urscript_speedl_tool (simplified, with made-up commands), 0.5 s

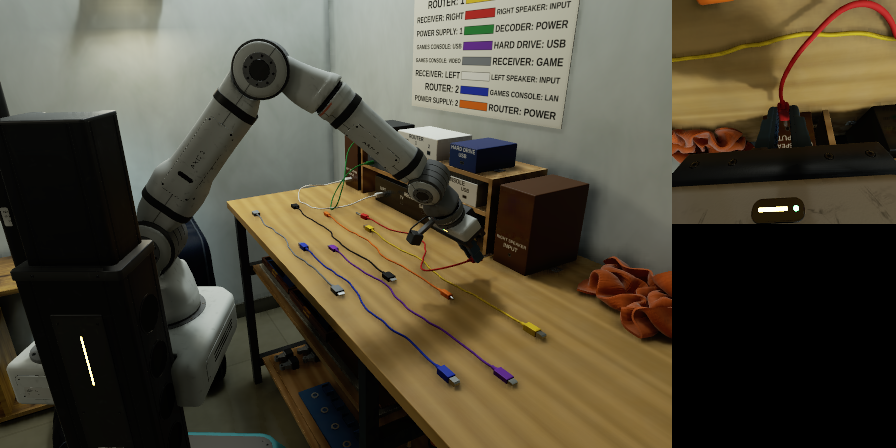R 289 432 914, 52 82 25, -43 0 90, 13. Base. Camera 491, -1 36 93, 100 3 0

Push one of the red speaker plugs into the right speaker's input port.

speedl(in_tool([-0.030, 0.001, 0.051, -0.01, 0.00, -0.01]), a=5)
rq_move(255)
set_base([0.000, 0.000, 0.000])
